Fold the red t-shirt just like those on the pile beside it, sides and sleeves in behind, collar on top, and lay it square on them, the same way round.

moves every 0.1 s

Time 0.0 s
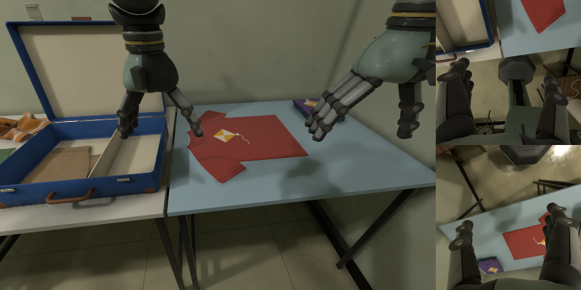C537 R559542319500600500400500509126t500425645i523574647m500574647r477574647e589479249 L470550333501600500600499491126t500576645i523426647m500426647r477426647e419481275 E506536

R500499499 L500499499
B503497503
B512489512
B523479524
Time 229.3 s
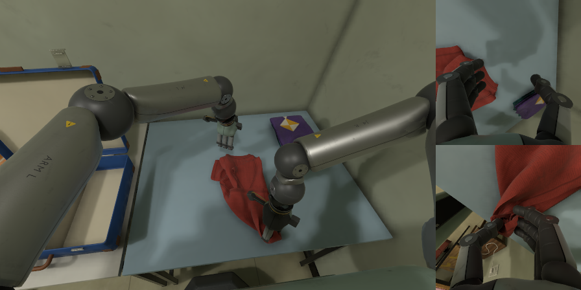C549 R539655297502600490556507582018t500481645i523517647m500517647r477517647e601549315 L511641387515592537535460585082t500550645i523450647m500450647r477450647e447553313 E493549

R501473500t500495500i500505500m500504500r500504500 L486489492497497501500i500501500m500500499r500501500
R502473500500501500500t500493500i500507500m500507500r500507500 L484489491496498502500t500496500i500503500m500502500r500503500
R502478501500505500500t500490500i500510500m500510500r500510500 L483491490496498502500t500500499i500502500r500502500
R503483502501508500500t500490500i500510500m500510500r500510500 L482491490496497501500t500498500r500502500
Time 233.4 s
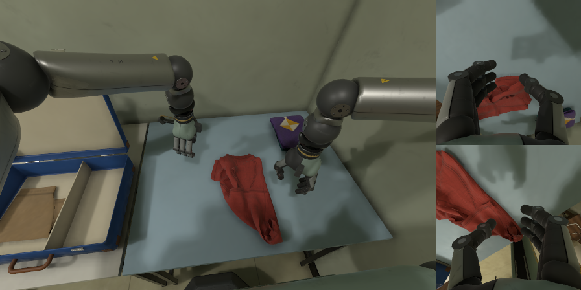C549 R557632327500600500586500449043t500468645i523530647m500530647r477530647e620537299 L473631363501600507533493594040t500528645i523471646m500471646r477471646e421534310 E493549

R493502501500510499500t500504500i500498500m500498500r500498500 L506502498499513501500t500498500i500501500m500501500r500501500
R493503501500511500500t500502500 L507503498499514501500t500495499i500502500m500502500r500502500
R493504502500511500500 L507503498499514500500t500499500m500502500
R493504502500510500500i500499500m500499500r500499500 L507503498499515500500t500498500m500501500
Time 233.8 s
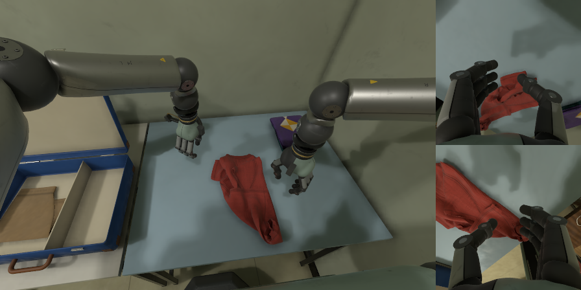C549 R554633328500600500576500435039t500471645i523528647m500528647r477528647e617538302 L476632363501600505552495586034t500525644i523474646m500473646r477474646e425534310 E493549

R492504501500510500500m500499500r500499500 L507503497499515501500t500501500
R493505501501511500500t500501500i500499500m500499500r500499500 L508504497499515501500t500499500i500503500m500503500r500503500
R493505501501511500500i500499500m500499500r500499500 L508504498499515500500t500497500i500501500m500501500r500501500
R493505501500511500500t500502500i500498500m500498500r500498500 L508504498499515500500t500500501
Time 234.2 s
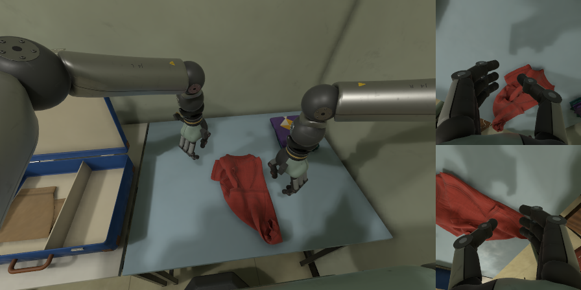C549 R551636329500600500565500424038t500471645i523527647m500527647r477527647e615539304 L480634363501600503570497571031t500525644i523476646m500475646r477476646e430534311 E493549

R493505502500511500500t500503500e490501508 L508505498499515501500t500499500i500503500m500503500r500503500
R492505502500511500500t500501500e490500508 L508506497499515501500t500498500i500501500m500501500r500501500
R492506501500511500500 L509505497499515500500t500491497i500505499m500504499r500505499
R493506500500512500500 L508505498499515500500t500498500i500501500m500501500r500502500
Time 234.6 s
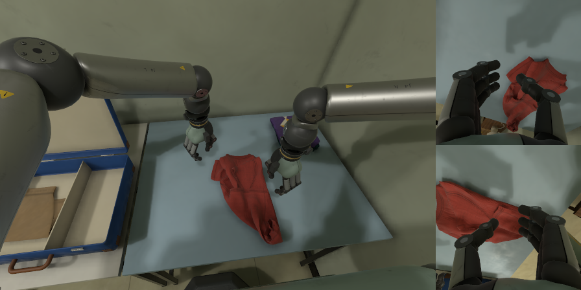C549 R548639330500600499551499414035t500473645i523526647m500526647r477526647e611539307 L484637362501600501585498553027t500522644i523477646m500477646r477478646e435535312 E493549

R493506501500511500500 L508505498499515501500t500499501i500503501m500504501r500503501
R493506502500511500500 L509506497499515501500t500499500i500500501m500501500r500501500
R492506501500511499500 L509506498500514501500t500501501m500500501r500500501
R491506501500510499500 L509507497500514501500i500501500m500501500r500501500
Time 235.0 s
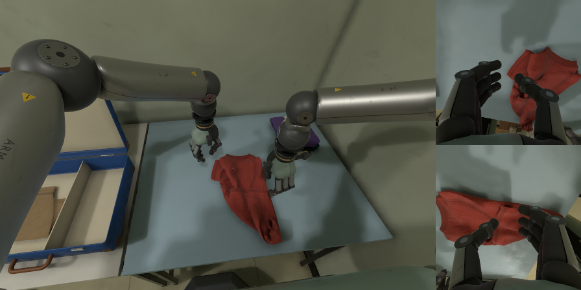C549 R545642331500600499535499406035t500473645i523526647m500526647r477526647e608541310 L488640362500600500595500532023t500520644i523479647m500479646r477480646e441536312 E493549

R491507501500510500500 L510508497500514501500t500496499i500503499m500503499r500503499
R492509501499510500500 L511509497500514501500t500500501i500502500m500501500r500501500
R492509501499510500500 L512510497500514501500m500501500
R493509501500510500500 L511512497500513501500t500502500e515514501
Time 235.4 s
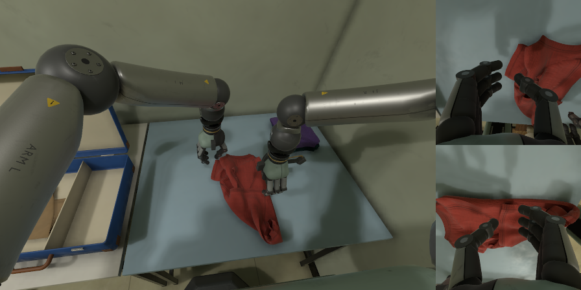C549 R541646332500600498520498402035t500473645i523526647m500526647r477526647e604544313 L494644361498600500599502511022t500520645i523481647m500480646r477481647e448537312 E493549

R495510500500509500500 L510513497500512501500t500501500e513517501
R496510500500509499500 L508514497500512501500e511519501
R497511499499508499500 L505514498500512501500e508519501
R497511499499507500500 L504515498500511500500e508518500
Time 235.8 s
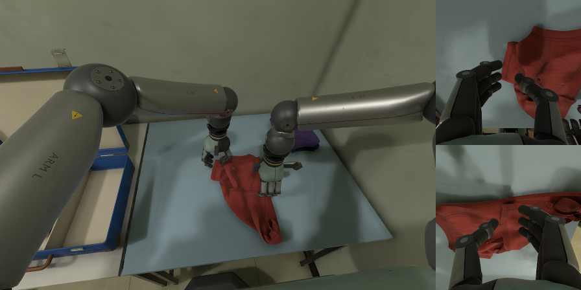C549 R540651333501600497506497400035t500473645i523526647m500526647r477526647e602547315 L497651360496600500600504492022t500521645i523481647m500481646r477481647e452545312 E493549

R498513499500504500500 L502516498500508500500e505521500
R500515499 L501518498500505501500e506523501
R500517499e496510503 L499521499e508523499
R500515499e495506503 L499520499
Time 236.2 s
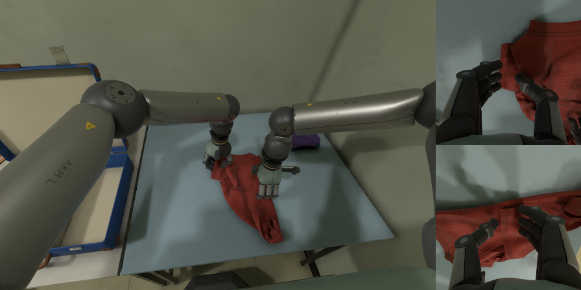C549 R539657333501600496503496400035t500473645i523526647m500526647r477526647e601550316 L498658360495600500599505484022t500521645i523481647m500481646r477481647e454552312 E493549

R499509499e497503503 L499513498
R499504498e499503502
hold
hold
